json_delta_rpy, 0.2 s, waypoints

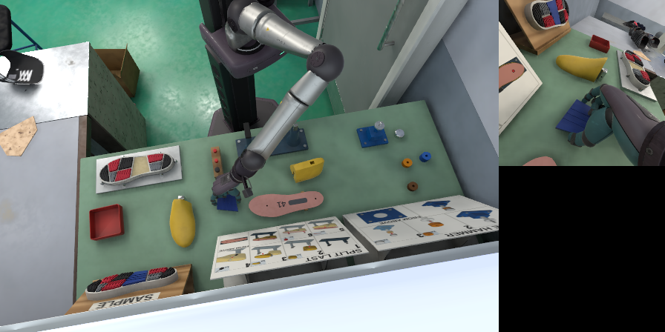R 456 -371 865, 27 -15 -95, -47 -88 0, 46, tips 15 5 124, 15 89 126, 7 44 74, -10 40 66, -22 39 59. Base. Camera 779 -410 1999, -32 15 -93, 56 83 -6

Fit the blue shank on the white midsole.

{"arm": {"position": {"x": -0.2, "y": -0.6, "z": 6.0}, "grip": 0.31, "thumb": {"thumb_x": 0.0, "thumb_y": 10.9, "thumb_z": 0.0}, "index": {"index_x": 0.0, "index_y": -10.0, "index_z": 0.0}, "middle": {"middle_x": 0.0, "middle_y": 0.0, "middle_z": -3.0}, "ring": {"ring_x": 0.0, "ring_y": 0.0, "ring_z": -2.6}, "little": {"little_x": 1.1, "little_y": 0.0, "little_z": -2.1}}}
